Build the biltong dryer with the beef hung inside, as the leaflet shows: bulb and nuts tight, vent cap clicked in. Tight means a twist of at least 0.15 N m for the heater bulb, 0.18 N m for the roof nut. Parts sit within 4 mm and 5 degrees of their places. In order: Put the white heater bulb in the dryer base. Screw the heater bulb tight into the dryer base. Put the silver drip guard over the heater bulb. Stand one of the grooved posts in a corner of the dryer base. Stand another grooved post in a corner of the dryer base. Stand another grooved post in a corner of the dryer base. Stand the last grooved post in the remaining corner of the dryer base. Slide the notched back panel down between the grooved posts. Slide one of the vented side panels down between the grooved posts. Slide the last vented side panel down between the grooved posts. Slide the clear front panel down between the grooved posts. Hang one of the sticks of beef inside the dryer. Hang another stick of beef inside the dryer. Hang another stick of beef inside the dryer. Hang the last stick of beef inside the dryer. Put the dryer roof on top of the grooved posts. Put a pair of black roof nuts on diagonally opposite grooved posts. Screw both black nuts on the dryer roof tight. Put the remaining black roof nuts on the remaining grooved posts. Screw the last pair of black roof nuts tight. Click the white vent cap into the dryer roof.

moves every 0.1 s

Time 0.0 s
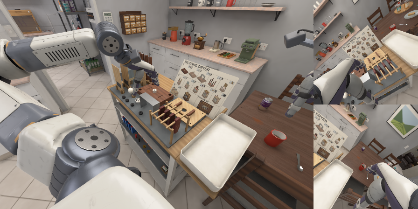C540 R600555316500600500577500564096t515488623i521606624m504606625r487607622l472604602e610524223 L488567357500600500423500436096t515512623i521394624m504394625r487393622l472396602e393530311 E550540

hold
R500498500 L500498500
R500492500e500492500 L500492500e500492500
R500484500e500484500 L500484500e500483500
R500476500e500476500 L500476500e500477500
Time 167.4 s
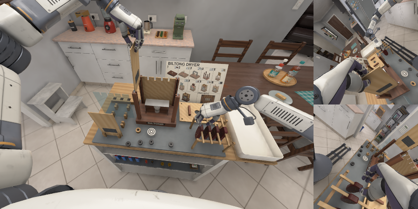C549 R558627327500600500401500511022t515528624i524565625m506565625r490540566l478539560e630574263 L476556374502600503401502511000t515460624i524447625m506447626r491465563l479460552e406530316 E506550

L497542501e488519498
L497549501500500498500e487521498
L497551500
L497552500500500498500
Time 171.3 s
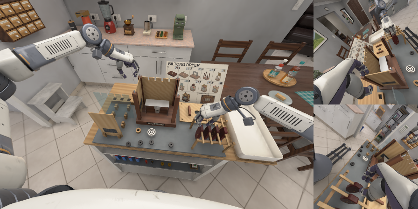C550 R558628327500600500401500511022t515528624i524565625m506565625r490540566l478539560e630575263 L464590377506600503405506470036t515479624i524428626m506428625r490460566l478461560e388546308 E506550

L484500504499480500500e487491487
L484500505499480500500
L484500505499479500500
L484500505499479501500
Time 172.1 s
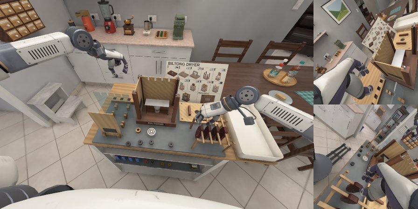C549 R558627327500600500401500511022t515528624i524565625m506565625r490540566l478539560e630574263 L451590381503600502434504425036t515479624i524428626m506428625r490460566l478461560e381541300 E506550

L484500505499480501500e496490493
L484500505499480501500
L484499505499480501500
L484500505499479501500
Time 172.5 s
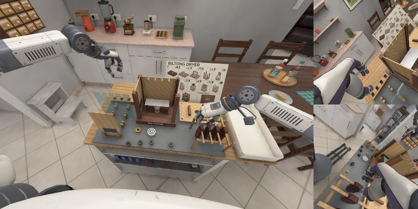C549 R558627327500600500401500511022t515528624i524565625m506565625r490540566l478539560e630574263 L445589383502600501456502410036t515479624i524428626m506428625r490460566l478461560e380537298 E506550

L484500505499479500500
L485500505499480500500
L485500505499482501500
L488501504499485501500
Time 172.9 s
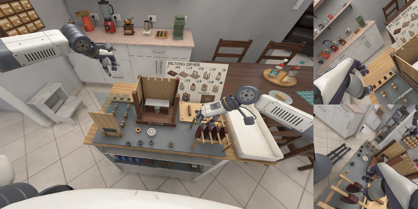C549 R558627327500600500401500511022t515528624i524565625m506565625r490540566l478539560e630574263 L439589385501600500481501402036t515479624i524428626m506428625r490460566l478461560e380536297 E506550

L492500503500489501500
L495500501500494501500
hold
L499500500500499500500
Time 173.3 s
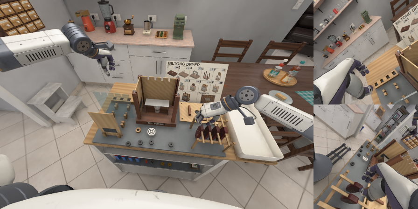C549 R558627327500600500401500511022t515528624i524565625m506565625r490540566l478539560e630574263 L437589386500600500488500401036t515479624i524428626m506428625r490460566l478461560e380536298 E506550

hold
hold
L499500490t500495500i500506500m500505500
L498500478e489499486
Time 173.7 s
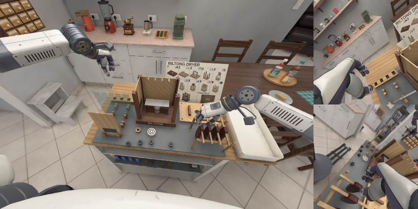C550 R558627327500600500401500511022t515528624i524565625m506565625r490540566l478539560e630574262 L437590383501600500489500401031t515477624i524431626m506430625r490460566l478461560e379536297 E506550

L496499462i500506500m500505500e481502476
L495499452t500496500m500504500e477504469
L494499444t500499500m500501500e475508464
L493500442t500492498i499505498m500504498r500500499l501500499
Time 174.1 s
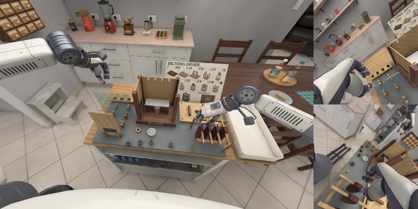C549 R558627327500600500401500511022t515528624i524565625m506565625r490540566l478539560e630575263 L435589365500600501489501401023t516473624i524435626m506434625r490460566l478461560e371538286 E506550

L493499442t500498499i500502499m500502499r501500500l501500500
L494500442t500493499i500504499m500504499r500500498l500500499
L494502442t501491498i500504499m500505499r500500497l500500497
L494508445l501500497
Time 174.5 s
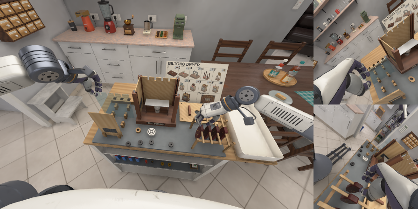C549 R558627327500600500401500511022t515528624i524565625m506565625r490540566l478539560e630574263 L432590343501600501489501401008t516463622i523441624m506440624r490460563l479461557e362545270 E506550

L495522459t499506501i500496501m500497501r500500502l500500501
L497535474t499509503m500495502r500500502l500500502
L499536489r500500502
L500527497r500500501l500500501
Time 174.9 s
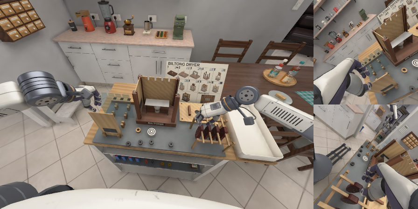C549 R558627327500600500401500511022t515528624i524565625m506565625r490540566l478539560e630575263 L431601333501600501489501401020t515471625i523436625m506436625r490460565l478461559e360551260 E506550

L500514501
L500506500
hold
hold
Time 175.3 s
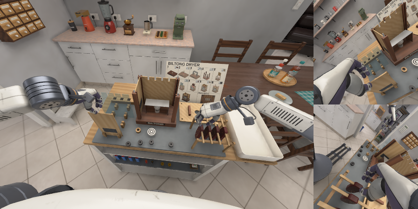C549 R558627327500600500401500511022t515528624i524565625m506565625r490540566l478539560e630574263 L431604333501600500489501401020t515471625i523436625m506436625r490460566l478461559e360551260 E506550

hold
L500508501t500496499m500501500
L501518500t500491498i500502500m500503499r500500499l501500499
L500528500499500500500t500497499i501500500m500501499r500500501l501500500
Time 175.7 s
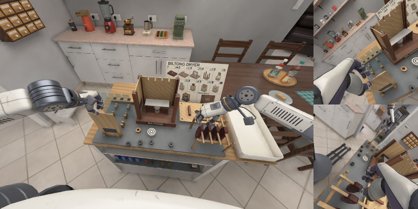C549 R558627327500600500401500511022t515528624i524565625m506565625r490540566l478539560e630574263 L431608333500600500489500401014t515466624i524437625m506437625r490460565l479461559e360551261 E506550

L500531500t500495499i500502500m500503499r500500499l500500499
L500528500t500504501i500499500m500499501r500500501l500500501
L501521500t500499500i499501500m500501500r500500499l500500501
L500511500t500504501i500501500m500500501r500500501
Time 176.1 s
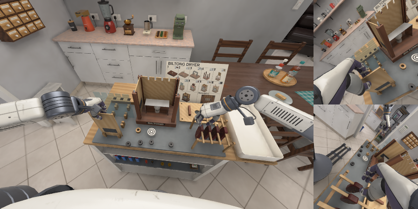C549 R558627327500600500401500511022t515528624i524565625m506565625r490540566l478539560e630574263 L431618333501600500489500401014t515466624i523437625m506438625r490460565l479461560e360552263 E506550

hold
hold
Lt500501500
hold
Lt500495500i500504500m500506500
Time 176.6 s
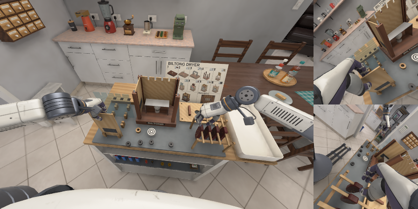C549 R558627327500600500401500511022t515528624i524565625m506565625r490540566l478539560e630574263 L431618333501600500489500401015t515469624i524438625m506438626r490460566l479461560e360552263 E506550

hold
Li500504500m500506499
Lt500496500i500505500m500506499
Lt500496500m500505500
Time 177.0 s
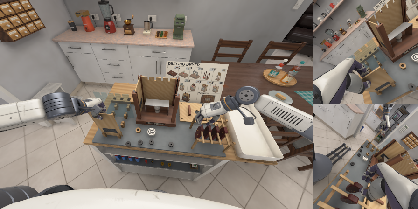C549 R558627327500600500401500511022t515528624i524565625m506565625r490540566l478539560e630574263 L431618333501600500489500401004t515464624i524443625m507445625r490460566l479461560e360552263 E506550

Lt500496500i500505500m500504500
Lt500501500i500505500m500499500
Lt501491497i499503499m499504498r500500499l500500499
Lt502483494i498505497m499508496r500500497l500500497
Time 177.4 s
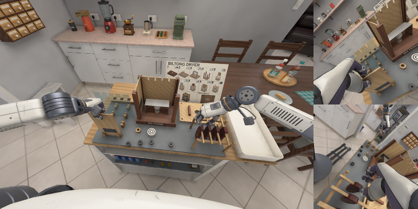C549 R558627327500600500401500511022t515528624i524565625m506565625r490540566l478539560e630574263 L431618333501600500489500401001t515463625i524447626m506447626r490460566l479461560e360552263 E506550

Lt502477490i498507495m499511494l501500497
Lt502479491i498508496r500500497
Li498509496m499511494r500500497l501499497
Lt502480492
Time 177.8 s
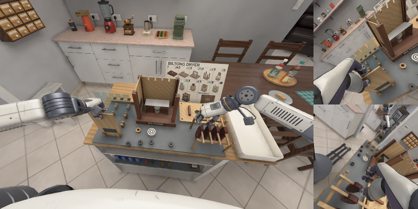C549 R558627327500600500401500511022t515528624i524565625m506565625r490540566l478539560e630574263 L431618333500600500489500401000t515461624i524447625m507447625r490460562l479461556e360552263 E506550

Lr500500497l500500498
Lr500500497l500500498
Lr500502501
Lm498509496
hold
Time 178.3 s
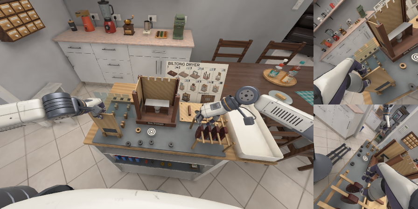C549 R558627327500600500401500511022t515528624i524565625m506565625r490540566l478539560e630574263 L431618333500600500489500401000t515461624i524447625m507447625r491462561l479460553e360552263 E506550

Lr500502502
Lm499510495
Lr500502502
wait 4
L500490500
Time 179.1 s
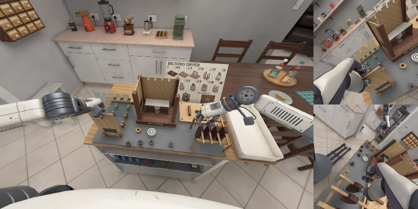C549 R558627327500600500401500511022t515528624i524565625m506565625r490540566l478539560e630574263 L431618333500600500489500401000t515461624i524447625m507447625r491464564l479460553e360552263 E506550

L500478500
L501466501
L502459500
L504449501
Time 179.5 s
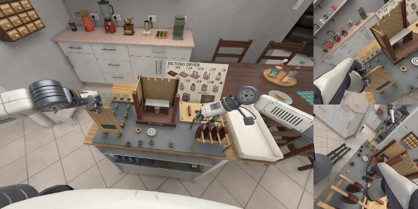C549 R558627327500600500401500511022t515528624i524565625m506565625r490540566l478539560e630574263 L432605334501600500489500401000t515461624i524447625m507447625r491464564l479460553e360551261 E506550

L505443502
Re500500501 L505439502e503484510
L505440502
L505438502500500501500
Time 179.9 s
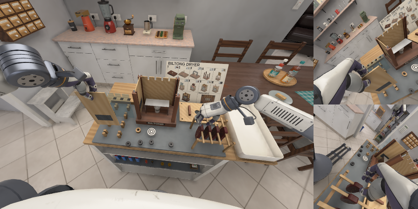C549 R558627327500600500401500511022t515528624i524565625m506565625r490540566l478539560e630574263 L433581334501600500489500401000t515460624i524447625m507447625r491464564l479460553e361546264 E506550

L506438502
L505439502
L505439502
L506440502e511471515
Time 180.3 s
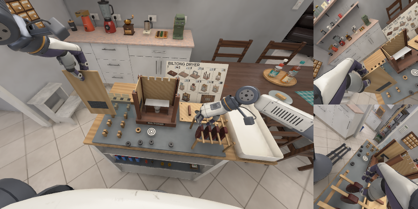C549 R558627327500600500401500511022t515528624i524565625m506565625r490540566l478539560e630574263 L435558335500600500489500401000t515460624i524447625m507447625r491464564l479460553e364538270 E506550

L509441503500502500500e513468514
L518446507500507500500e516466517
L529456511500513500500
L538473515500518500500
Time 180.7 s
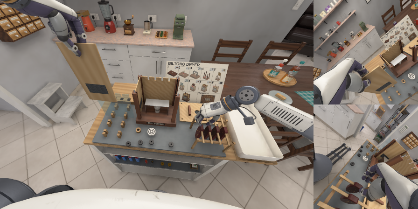C549 R558627328500600500401500511022t515528624i524565625m506565625r490540566l478539560e630574263 L443539338500600500478500403000t515460624i524447625m507447625r491464564l479460553e370525277 E506550

L544488517500521500500
L548497519500524499500
L553500520500527499500e527487531
L555500521500528499500e530488533
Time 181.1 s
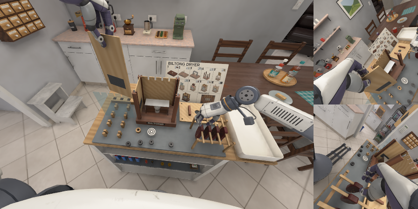C549 R558627327500600500401501511022t515528624i524565625m506565625r490540566l478539560e630574263 L463537345500600499447499415000t515460624i524447625m507447625r491464564l479460553e379519288 E506550

L557501521500529500500e534491535
L558500522500529499500e538495538
L558501522501529499500e542499538
L557500522501529499500e546501537
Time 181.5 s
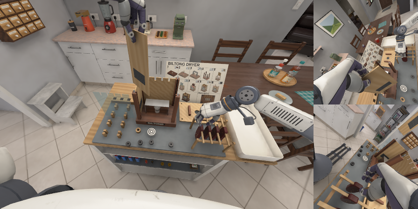C549 R558627327500600500401500511022t515528624i524565625m506565625r490540566l478539560e630574263 L485537353500600500419500442000t515460624i524447625m507447625r491464564l479460553e394516302 E506550

L557501521500529499500e551504536
L557501521500529499500e557506535
L557501521500528499500e562507532
L557501521501528499500e568508527
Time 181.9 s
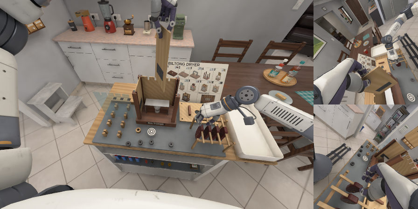C549 R558627327500600500401501511022t515528624i524565625m506565625r490540566l478539560e630574263 L507537361500600499403500476000t515460624i524447625m507447625r491464564l479460553e416518316 E506550

L556500521501528499500e575508521
L550503519501525499500e574508514
L541507515500521500500
L526514510501513500500
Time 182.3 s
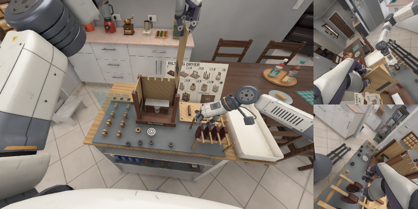C550 R558627327500600500401500511022t515528624i524565625m506565625r490540566l478539560e630574263 L525539368500600499400500508000t515460624i524447625m507447625r491464564l479460553e443520322 E506550

L512516505501507500500
L501512502
hold
hold
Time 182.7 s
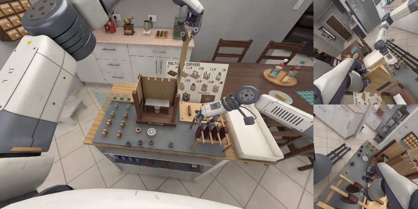C549 R558627327500600500401500511022t515528624i524565625m506565625r490540566l478539560e631574263 L527543369500600500401501512000t515460624i524447625m507447625r491464564l479460553e449523323 E506550

hold
hold
hold
L502501500501501500500
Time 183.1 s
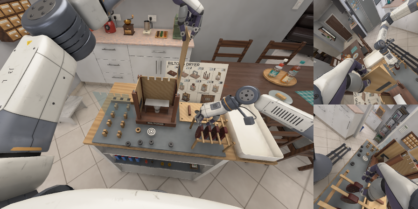C549 R558627327500600500401500511022t515528624i524565625m506565625r490540566l478539560e630574263 L527543369500600500401500512000t515460624i524447625m507447625r491464564l479460553e448523323 E506550

L503502499
L504504498502502499500
L504505498502502499500
L503508499
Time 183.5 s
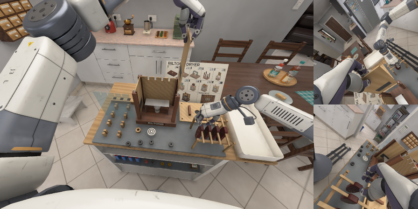C549 R558627327500600500401500511022t515528624i524565625m506565625r490540566l478539560e630574263 L528544368501600502401501514000t515460624i524447625m507447625r491464564l479460553e448524323 E506550

L501510500
L500512500
L499511500
hold
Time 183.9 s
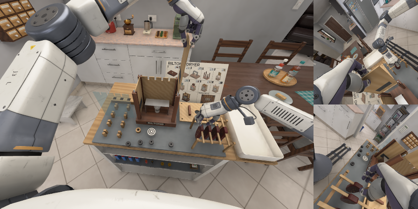C549 R558627327500600500401500511022t515528624i524565625m506565625r490540566l478539560e630574263 L528549368501600502401501514000t515460624i524447625m507447625r491464564l479460553e446526324 E506550

L500502500
hold
hold
hold
